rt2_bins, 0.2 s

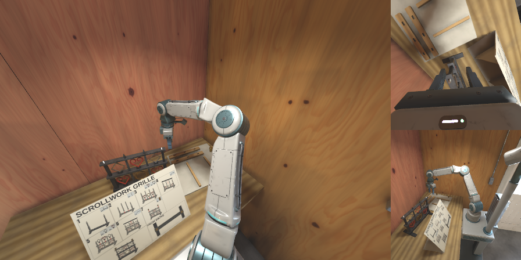R 570 -123 317, 0 1 -100, -88 48 0, 50. Base. Camera -3 99 789, 69 -48 -54, -57 -82 0

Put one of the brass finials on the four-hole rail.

0 118 106 125 128 128 120 133 128 128 128
